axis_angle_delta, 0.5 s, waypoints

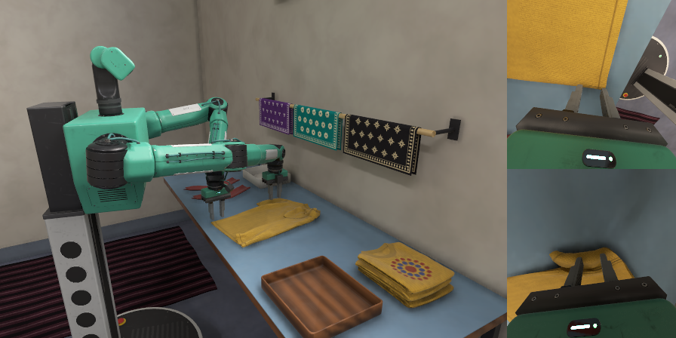R 672 188 36, -1 1 -100, 96 27 0, 33. L 390 70 32, -1 0 -100, -94 -35 1, 35. Base. Camera 277 -1190 637, 20 93 -31, 98 -22 -3

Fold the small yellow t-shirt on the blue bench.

right position: 0.7 0.2 -1.9; rotation: -0.03 -0.56 0.83 0.7
left position: -0.1 -0.2 -1.8; rotation: -0.13 0.10 0.99 0.5
base: 0.0 0.0 0.0
